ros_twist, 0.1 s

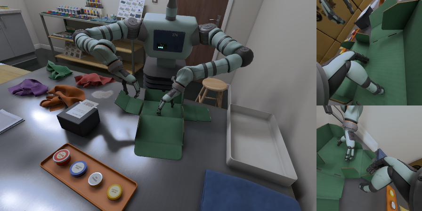R 555 -151 133, 5 10 -99, 43 90 11, 39, tips 13 14 104, 17 65 106, 3 66 105. L 490 12 13, 2 -2 -100, -69 72 -3, 81, tips 13 8 103, 18 -89 104, 4 -89 105. Base. Camera 1133 -25 509, -80 -1 -59, -6 100 7

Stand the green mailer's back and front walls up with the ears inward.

right_twist: {linear: {x: -0.018, y: 0.054, z: -0.015}, angular: {x: -0.20, y: -0.41, z: 0.49}}
right_gripper: {position: 0.039}
right_thumb: {thumb_x: 0.000, thumb_y: 0.000, thumb_z: 0.000}
right_index: {index_x: 0.000, index_y: 0.000, index_z: 0.000}
right_middle: {middle_x: 0.000, middle_y: 0.000, middle_z: 0.000}
left_twist: {linear: {x: 0.000, y: 0.000, z: 0.000}, angular: {x: 0.00, y: 0.00, z: 0.00}}
left_gripper: {position: 0.070}
left_thumb: {thumb_x: 0.000, thumb_y: 0.000, thumb_z: 0.000}
left_index: {index_x: 0.000, index_y: 0.000, index_z: 0.000}
left_middle: {middle_x: 0.000, middle_y: 0.000, middle_z: 0.000}
cmd_vel: {linear: {x: 0.000, y: 0.000}, angular: {z: 0.00}}
